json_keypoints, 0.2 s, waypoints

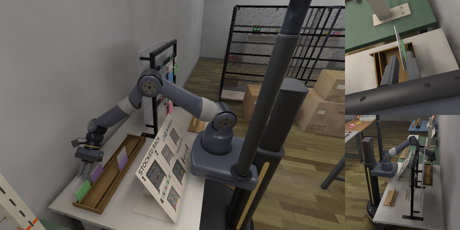R 600 361 120, -3 71 -70, 100 4 0, 16. Base. Camera 87 706 749, 25 -81 -53, -95 -30 1
{"arm": {"points": [603.7, 276.0, 204.5, 582.2, 360.3, 119.8, 618.5, 361.8, 120.0]}, "base": [0.0, 0.0, 0.000]}

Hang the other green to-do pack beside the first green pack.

{"arm": {"points": [604.3, 276.0, 204.3, 584.8, 360.3, 119.6, 617.1, 361.7, 119.7]}, "base": [-0.1, 0.0, 0.000]}
